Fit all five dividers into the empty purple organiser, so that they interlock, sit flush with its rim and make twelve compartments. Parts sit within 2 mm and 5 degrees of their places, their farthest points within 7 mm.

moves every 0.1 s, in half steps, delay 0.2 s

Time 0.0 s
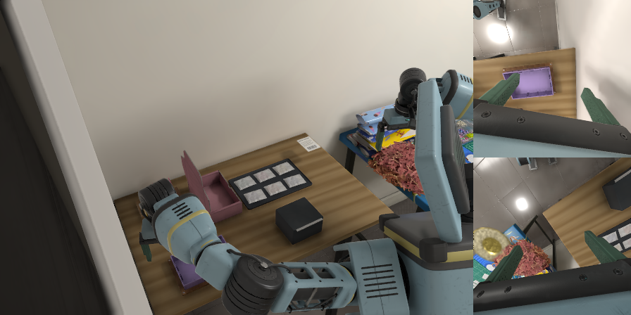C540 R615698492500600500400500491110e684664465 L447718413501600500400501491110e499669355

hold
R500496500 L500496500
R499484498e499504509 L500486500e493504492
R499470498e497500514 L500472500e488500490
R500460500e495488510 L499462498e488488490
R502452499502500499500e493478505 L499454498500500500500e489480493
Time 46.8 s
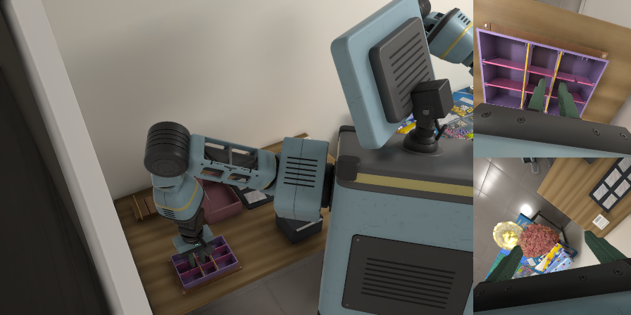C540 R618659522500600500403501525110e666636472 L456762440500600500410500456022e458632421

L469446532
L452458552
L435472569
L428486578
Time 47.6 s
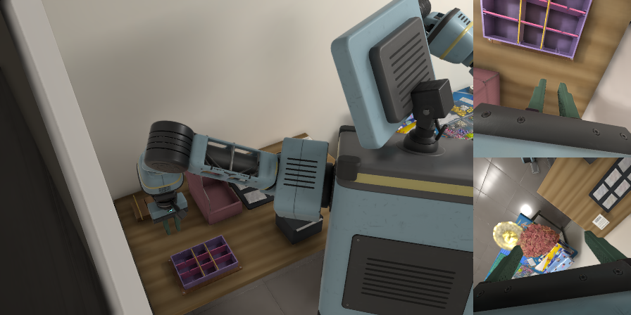C540 R618660523500600500403500525110e667636472 L433749465500600499410500456022e456635420

L423500579
L423500582
L425500581
L425502578
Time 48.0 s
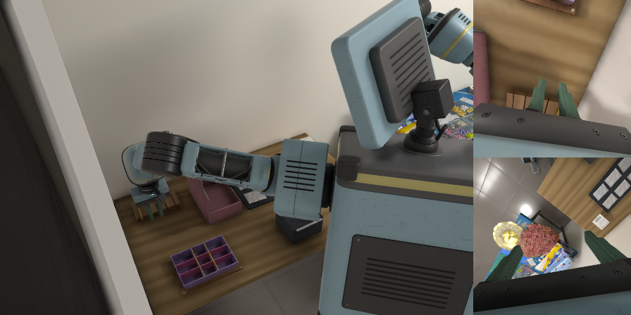C540 R618659523500600500403500525110e667636472 L417749482501600499410500456022e451647431

L428504573501502502500
L437510565
L448516553
L468518530
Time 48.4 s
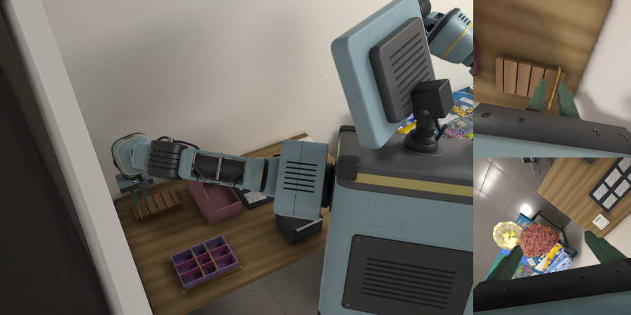C540 R618660523500600500403500525110e667636472 L402750498501600500410501457022e449664446

L485518510
L496510501
hold
L499500498
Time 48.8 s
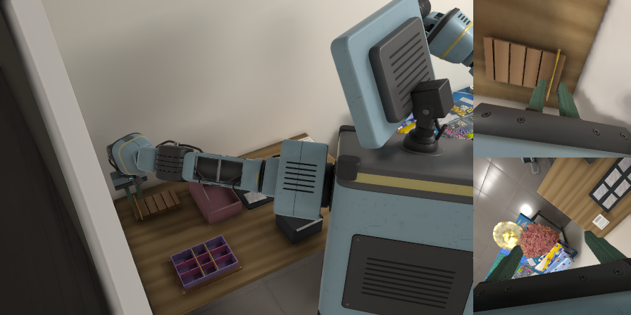C540 R618660523500600500403500525110e667636472 L398753503501600500410501457022e451671452

hold
L500502500
L499514498
L499530498
L500540500
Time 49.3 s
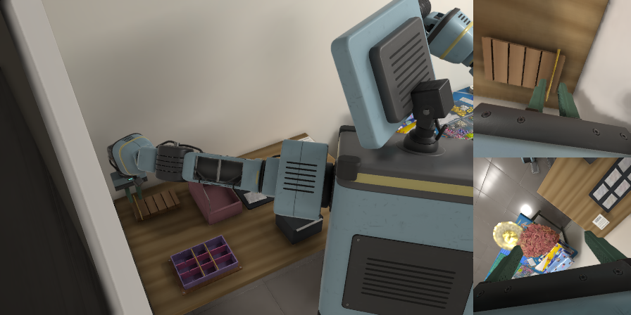C540 R618660523500600500403500525110e667636472 L398753502500600500410500457022e451671452

L500540500
L500532500
L500520500
hold
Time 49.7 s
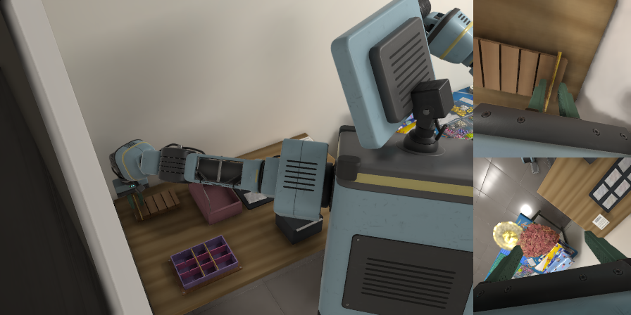C540 R618660523500600500403500525110e667636472 L398762502500600500410500457022e452676455

L500502500
L500500500500500500478
hold
hold
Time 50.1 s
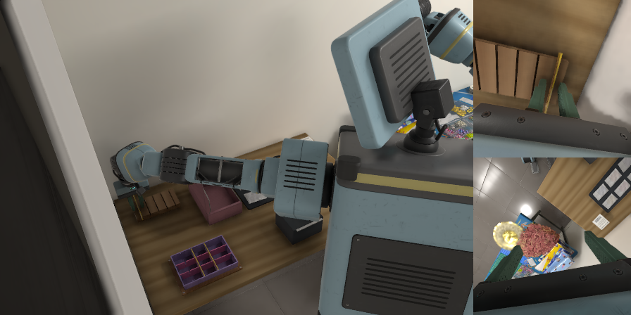C540 R618660523500600500403500525110e667636472 L398763502500600500410500457016e452678456

hold
hold
hold
L500484500
L500466497
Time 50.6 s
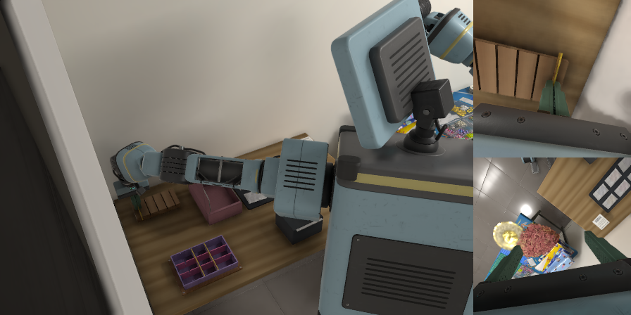C540 R618660523500600500403500525110e667636472 L398763502500600500410500457001e452678456

L511450482
L527442466
L541448446
L555468429
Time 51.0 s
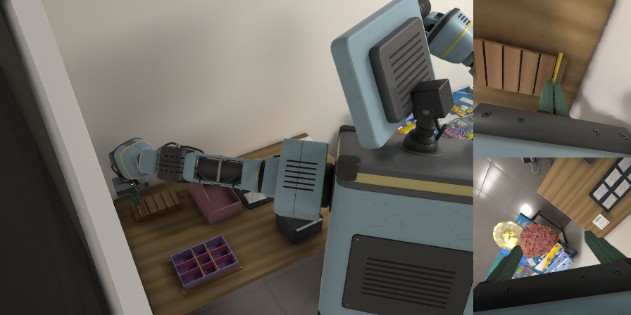C540 R618660523500600500403501525110e667636472 L399757501500600500410500457001e451671452

L564486418499498498500
L566496414e511432430
L567500413
L567502413
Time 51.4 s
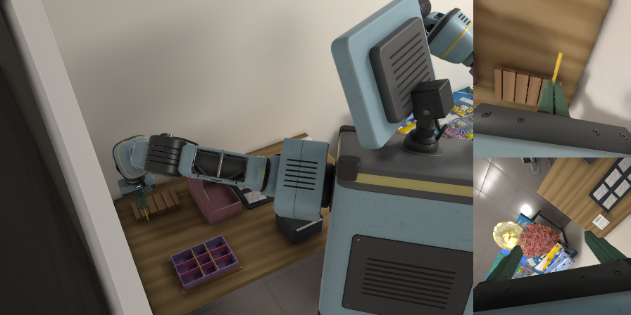C540 R618660522500600500403500525110e666636472 L410749487499600500410499457001e450651436

L569502414
L567502416
L566500414
L566500414
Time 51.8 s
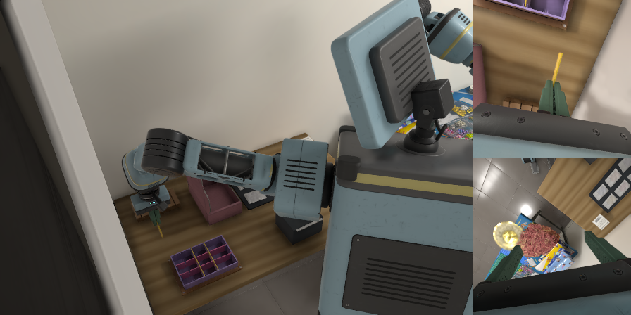C540 R618660522500600500403500525110e666636472 L424749468499600500410499456001e454638423

L567504416
L567508416
L558516426
L547528441
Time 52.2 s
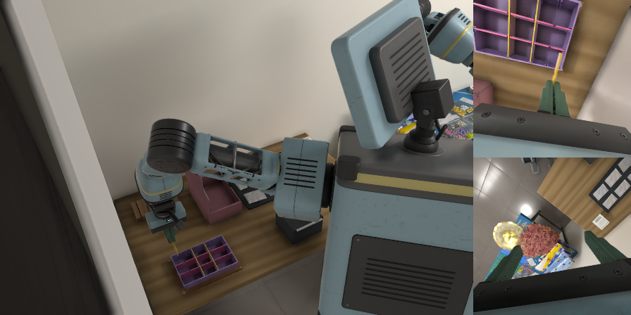C540 R618660522500600500403500525110e666636472 L440750447500600500410499456001e462626415

L528530462
L513524484
L503516497
hold
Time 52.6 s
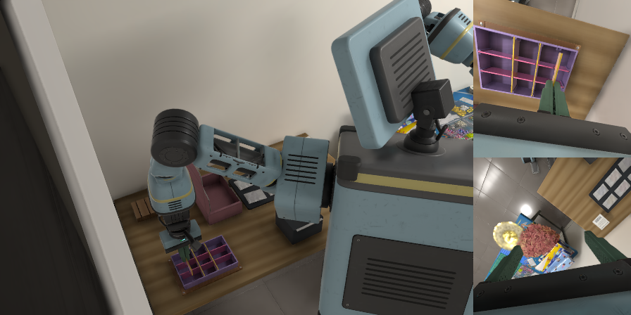C540 R618660523500600500403500525110e667636472 L449754436500600499410499456001e462625418

hold
hold
L500502500
L498508501
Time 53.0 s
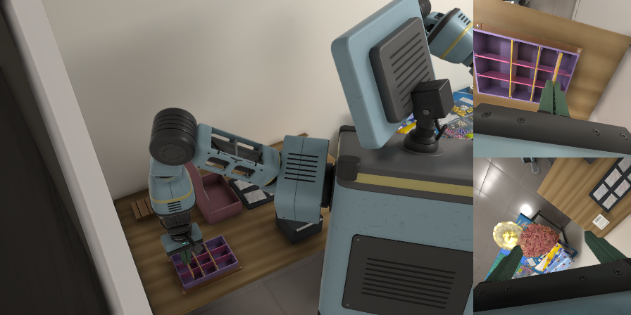C540 R618659523500600500403500525110e667636472 L449756435500600499410500456001e461626421

L497512503
L497512503
L498510501
L500510500
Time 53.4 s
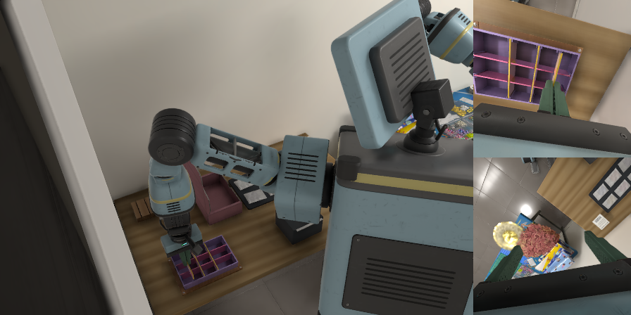C540 R618660523500600500403500525110e667636472 L449758436500600499410500456001e460627422

L499510498
L498512501
L498512501
L500510500e495506528
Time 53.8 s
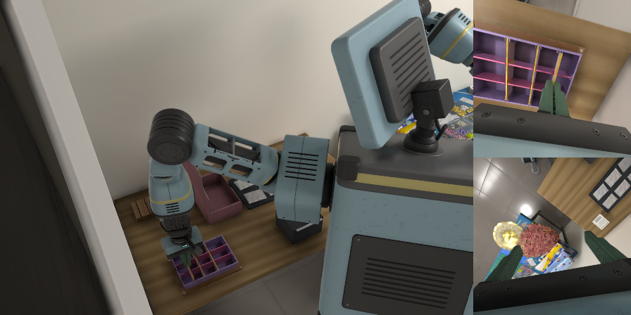C540 R618660523500600500403500525110e667636472 L449760436500600499410500456001e459629425

L500510500e496506530
L500512500e497508524
L500512500
L500510500
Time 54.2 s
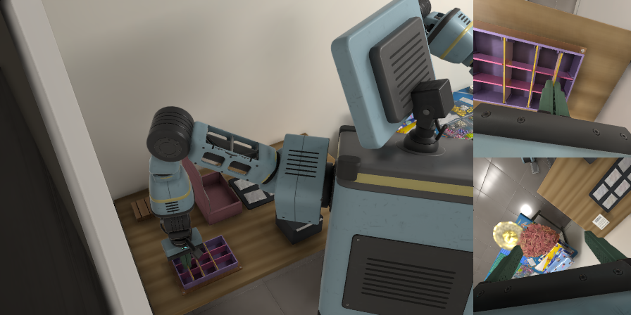C540 R618660523500600499403500525110e667636472 L449763436500600499410499456001e457631431

L500510500
L499512498
L500512500
L498510501e498510534
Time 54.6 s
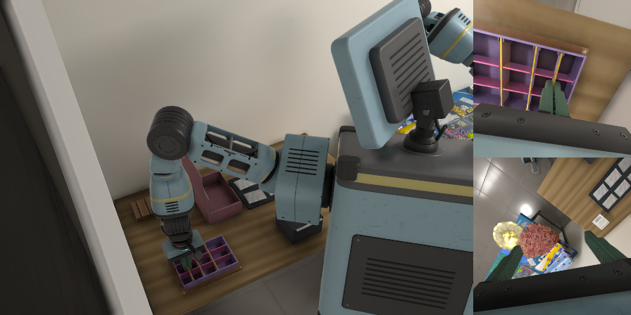C540 R618659522500600500403500525110e666636472 L449765436500600499410500456001e457633433

L498512501e496512532
L498516501500500500500e496514522
L498502501e500500494
Le501498492
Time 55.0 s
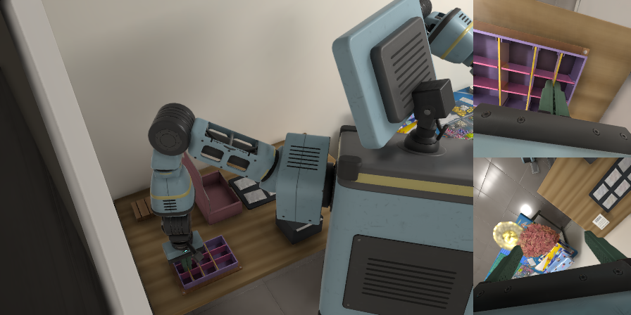C540 R618659522500600500403500525110e666636472 L449766436499600499410499456001e456634439

hold
hold
hold
hold
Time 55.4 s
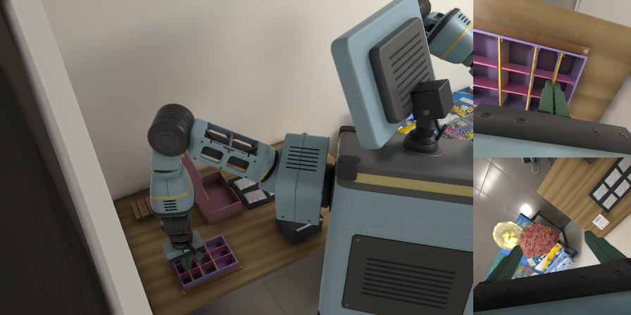C540 R618660523500600500403500525110e666636472 L449766436499600500410499456001e457634438

L500500500
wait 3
L500500500500500500521
hold
hold
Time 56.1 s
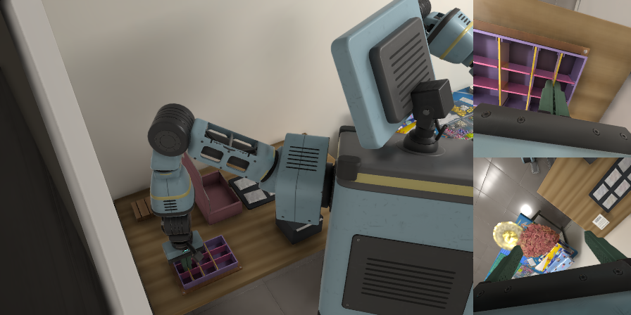C540 R618660523500600500403500525110e667636472 L449766436499600500410499456001e457634438

hold
L498498501
L498488501e503488458
L499474498e507480417
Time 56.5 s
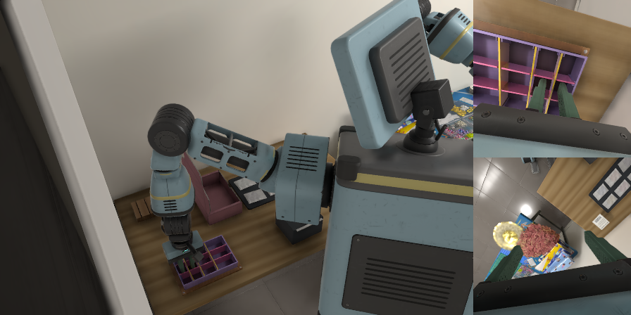C540 R618660523500600500403500525110e667636472 L449766436499600499410499456022e457634438

L502454496e520466398
L502434496
L502424499
L503422500
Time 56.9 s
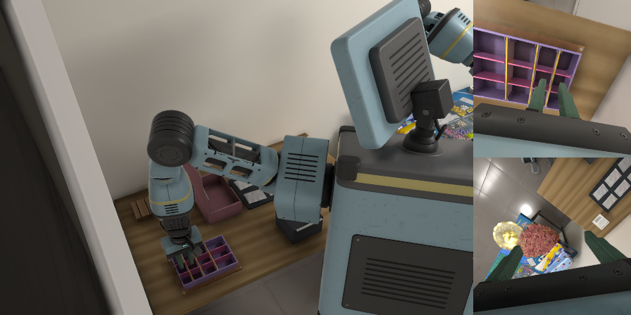C540 R618659522500600500403500525110e666636472 L448756436499600500410499456022e461626418

L503432500
L500448500e535472464
L500466500e523474499
L498480501e514476525
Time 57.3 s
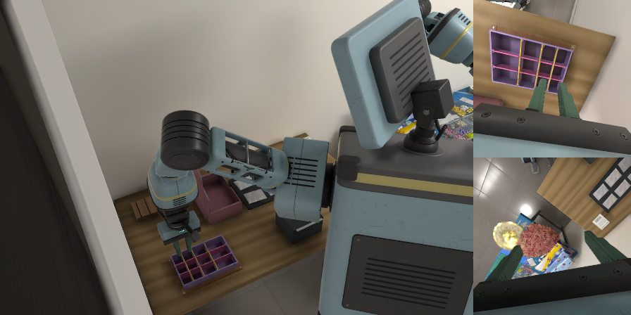C540 R618660523500600500403500525110e666636472 L449742436499600500410499456022e469619407

L498492501e506486522
Le501496507
hold
hold
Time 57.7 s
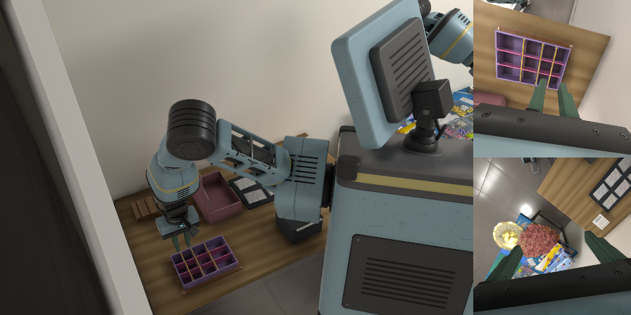C540 R618660523500600500403500525110e666636472 L449738436499600500410499456022e473615409

R500500500
hold
hold
hold
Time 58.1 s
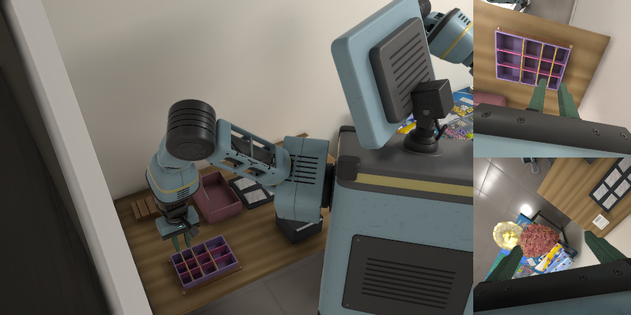C540 R618660523500600500403500525110e666636472 L449738436499600500410499456022e473615409

hold
hold
hold
hold
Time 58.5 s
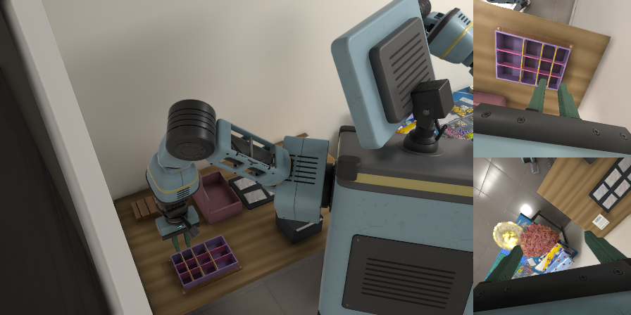C540 R618659523500600500403500525110e666636472 L449738436499600500410499456022e472615409

done
